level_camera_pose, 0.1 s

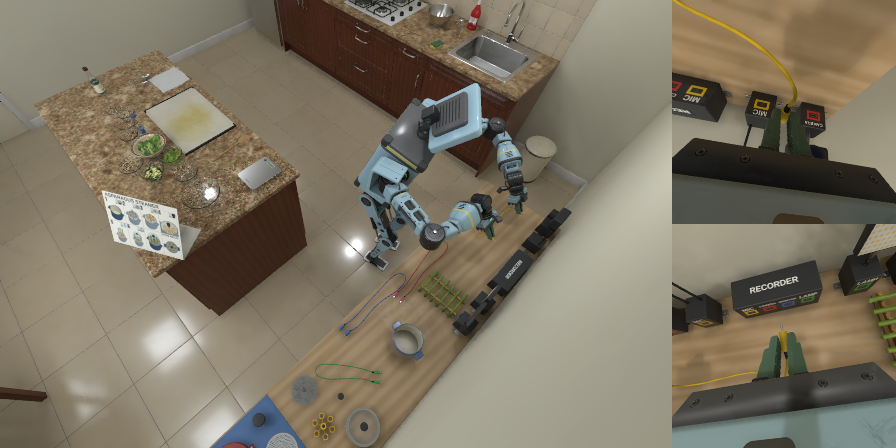R 738 1430 796, 42 80 -44, -73 0 -69, 11. L 971 1512 995, 38 83 -40, 73 0 69, 11. Base. Camera 1643, -2 85 52, 100 2 0
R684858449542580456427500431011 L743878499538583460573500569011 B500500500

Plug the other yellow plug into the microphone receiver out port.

R685865448542580456428500431000 L747884494538583460573500569000
